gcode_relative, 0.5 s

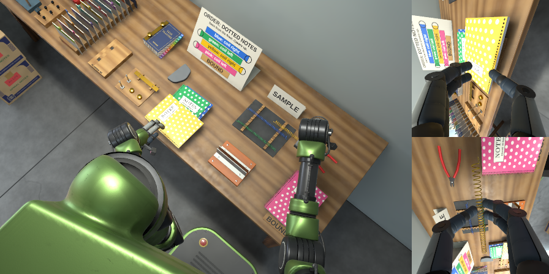R 607 47 211, -6 1 -100, -100 2 6, 8, tips 0 -14 145, 12 12 147, -12 12 146. L 331 510 105, 77 1 -64, -64 1 -77, 30, tips 0 24 145, 12 -23 146, -12 -23 147. Base. Camera 95 45 1336, 26 23 -94, 65 -76 -1

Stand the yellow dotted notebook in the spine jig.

T1 G91 G1 X3.2 Y4.5 Z-2.1 A-0.3 B0.2 C0.0 S0.0
T2 G91 G1 X2.7 Y4.0 Z-3.2 A-0.4 B0.3 C0.0 S29.8
M100 (base) 2.5 3.5 0.0
